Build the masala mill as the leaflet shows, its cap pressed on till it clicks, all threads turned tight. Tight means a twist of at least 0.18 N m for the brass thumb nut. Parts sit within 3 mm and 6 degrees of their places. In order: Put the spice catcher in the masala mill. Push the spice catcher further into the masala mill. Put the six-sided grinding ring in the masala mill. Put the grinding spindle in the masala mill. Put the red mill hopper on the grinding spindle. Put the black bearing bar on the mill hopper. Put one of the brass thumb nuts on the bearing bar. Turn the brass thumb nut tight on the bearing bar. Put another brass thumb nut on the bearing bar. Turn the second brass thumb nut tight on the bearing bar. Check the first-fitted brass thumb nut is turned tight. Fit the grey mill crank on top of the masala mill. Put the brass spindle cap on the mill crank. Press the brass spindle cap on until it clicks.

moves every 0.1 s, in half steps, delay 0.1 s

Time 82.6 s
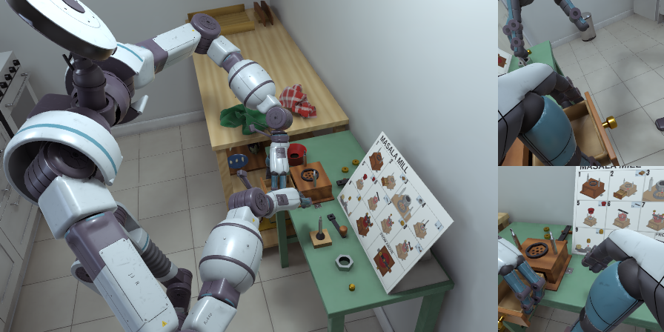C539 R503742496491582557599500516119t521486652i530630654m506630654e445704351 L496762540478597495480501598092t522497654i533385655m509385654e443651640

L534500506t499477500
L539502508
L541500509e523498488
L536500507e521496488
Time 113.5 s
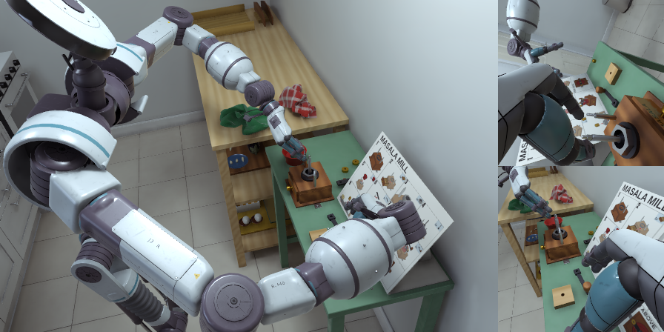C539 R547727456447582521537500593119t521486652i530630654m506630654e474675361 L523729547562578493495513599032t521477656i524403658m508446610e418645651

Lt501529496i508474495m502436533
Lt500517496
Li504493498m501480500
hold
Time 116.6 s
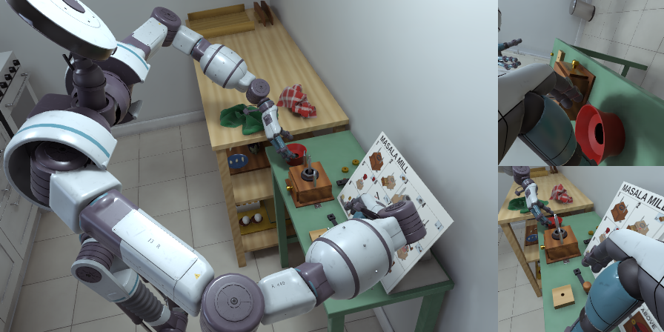C539 R547727456447582521537500593119t521486652i530630654m506630654e474675361 L517758593560580494508501600112t521508653i533376655m509376654e405646653

L513518498
hold
hold
hold
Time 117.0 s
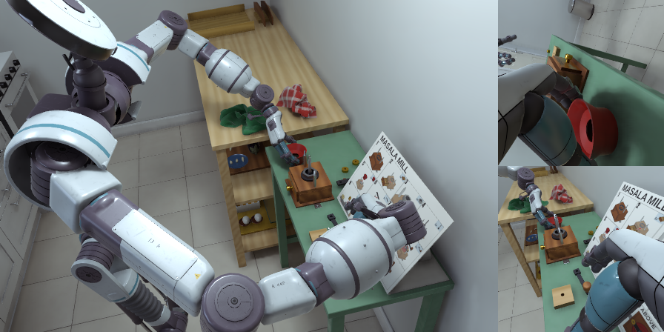C539 R547727456447582521537500593119t521486652i530630654m506630654e474675361 L519763592560580494508501600112t521508653i533376655m509376654e410649652

hold
Lt500498500i500502500m500502500
Lt500495500i500505500m500505500
Lt500492500i500508500m500509500
L499500502t500490500i500510500m500510500
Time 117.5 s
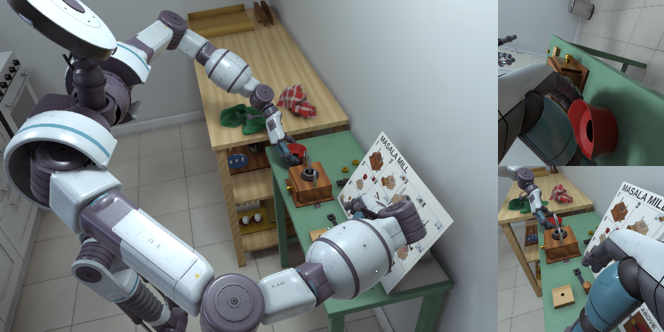C539 R547727456447582521537500593119t521486652i530630654m506630654e474675361 L519763592560580495508501600104t522504653i533380655m509379654e410649652

Lt500494500i500501500m500501500
Lt500494500i500502500m500502500
Lt500485501i500506501m500508500
Lt500476500i499512501m500514499
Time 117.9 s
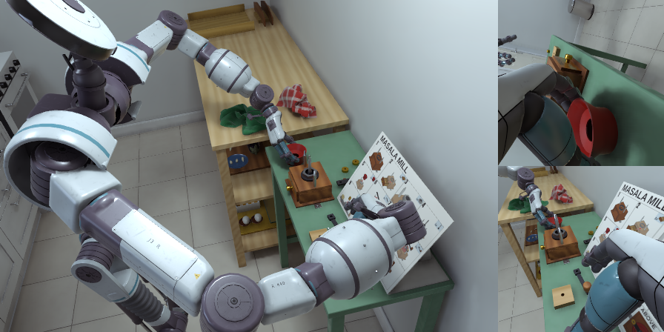C539 R547727456447582521537500593119t521486652i530630654m506630654e474675361 L519763592560580495508501600092t522497653i533386655m509384654e410649652

Lt500476500i499511501m500515499
Lt500474499i499512500m500519499
hold
L501494498
L501474496500504500500m500517498
L502446492500508500500
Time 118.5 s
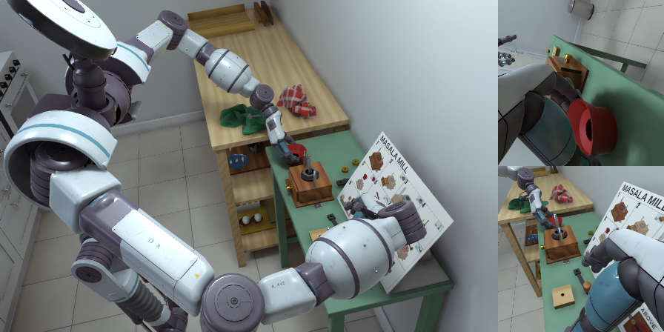C539 R547727456447582521537500593119t521486652i530630654m506630654e474675361 L519763592560580495508501600086t522495654i533391655m509385655e409649652

L505418485500518500500
L508402475500528500500
L510394469500532500500
L510394468500534500500
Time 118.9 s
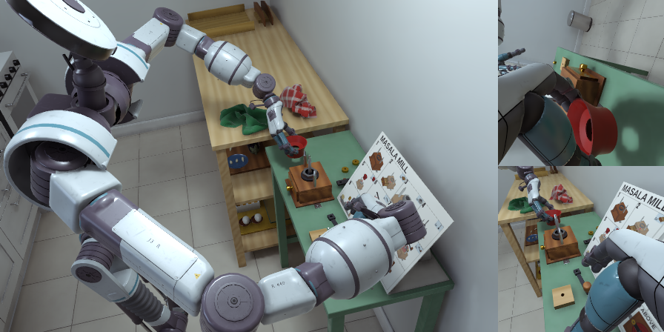C539 R547727456447582521537500593119t521486652i530630654m506630654e474675361 L520748589559579488519501598086t522495654i533391655m509386654e407645653

L512394462500534500500
L514400454499536502500e531490495
L520414437499538502500e554494489
L525432420500540500500e574498483
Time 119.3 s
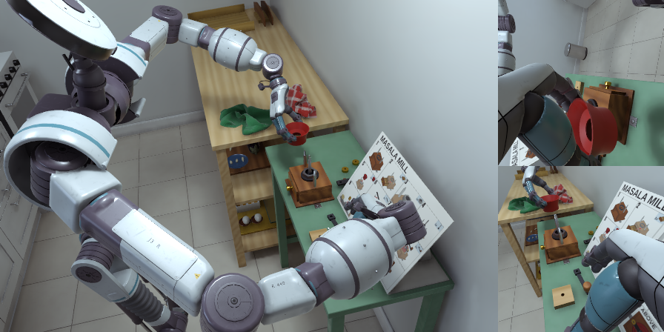C539 R547727456447582521537500593119t521486652i530630654m506630654e474675361 L522727581555579474542500591086t522495654i533391655m509386654e409643653

L526460403500538500500
L528480396500536500500
L528498396499534502500
L525514405500530500500
